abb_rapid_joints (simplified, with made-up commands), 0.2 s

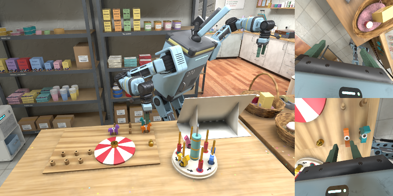R joints -42 35 70 135 -109 101 117, 121 -538 112, 0 -1 -100, -81 59 0, 37. L joints 8 124 25 102 123 -90 24, 421 418 380, 0 0 -100, 0 -100 0, 110. Torso joints 437. Base. Camera 808 -1224 727, -63 64 -44, 72 69 -2
T_ROB_R: MoveAbsJ [-41.8,34.7,69.8,134.9,-108.5,100.6,117.5], v10, fine, tool0;
T_ROB_R: g_MoveTo 37.3;
T_ROB_L: MoveAbsJ [8.3,123.8,25.3,102.4,123.4,-89.6,24.3], v10, fine, tool0;
T_ROB_L: g_MoveTo 110.0;
Set_torso [436.5];
Set_base [0.0,0.0,0.0];

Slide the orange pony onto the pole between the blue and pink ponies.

T_ROB_R: MoveAbsJ [-41.7,31.4,66.7,134.8,-112.0,98.3,119.1], v150, fine, tool0;
T_ROB_L: MoveAbsJ [8.3,123.9,25.4,102.4,123.4,-89.6,24.3], v10, fine, tool0;
